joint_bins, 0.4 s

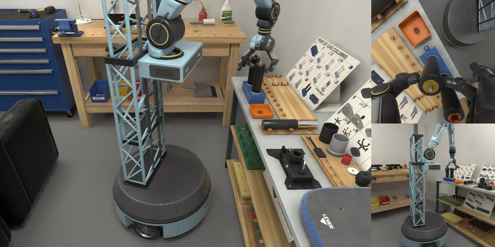R joints 6 24 39 132 -31 31 -107, 476 216 940, 2 0 -100, -96 29 -1, 48, tips 0 -41 164, 30 94 176, 0 30 157, -30 94 176. Torso joints 509. Base. Camera 493 -1124 1450, -24 80 -55, 96 29 1

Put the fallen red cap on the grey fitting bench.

129 127 130 128 130 129 127 106 128 127 130 128 144 119 128 137 139 128 145 117 128 128 128 128
